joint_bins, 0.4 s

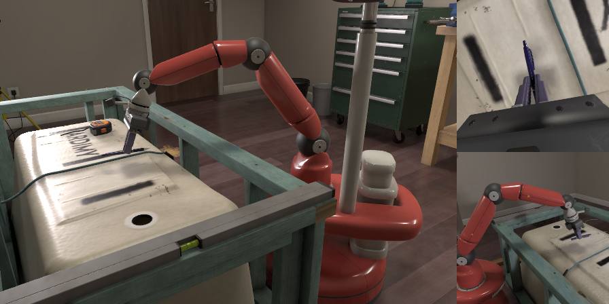R joints -24 29 -4 79 9 51 -18, 644 249 599, 30 20 -93, 57 -82 1, 10. Torso joints 132. Camera 83 1270 1036, 20 -90 -38, -98 -21 -1

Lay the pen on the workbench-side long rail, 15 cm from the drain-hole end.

134 91 151 175 137 124 77 1 128
